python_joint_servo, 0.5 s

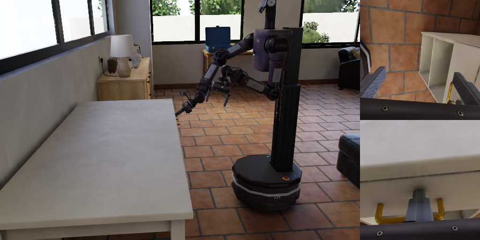R joints 69 -3 -127 45 -16 -38 -41, 695 -7 110, 82 -1 -58, -2 -100 -1, 0. L joints -3 -8 9 124 -19 -103 -83, 453 233 258, 30 0 -95, 95 -2 30, 110. Torso joints 701. Base. Camera 829 2126 771, -7 -95 -31, -100 8 -2
right.servo_j([1.198, -0.045, -2.224, 0.790, -0.280, -0.663, -0.707])
right.gripper.move(0.000)
left.servo_j([-0.051, -0.141, 0.154, 2.159, -0.340, -1.799, -1.455])
left.gripper.move(0.110)
torso.move(0.701)
base.move(0.000, 0.000, 0.000)

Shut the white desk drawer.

right.servo_j([1.205, -0.033, -2.225, 0.814, -0.270, -0.677, -0.706])
left.servo_j([-0.052, -0.142, 0.155, 2.160, -0.340, -1.799, -1.456])
base.move(0.000, 0.000, 0.001)
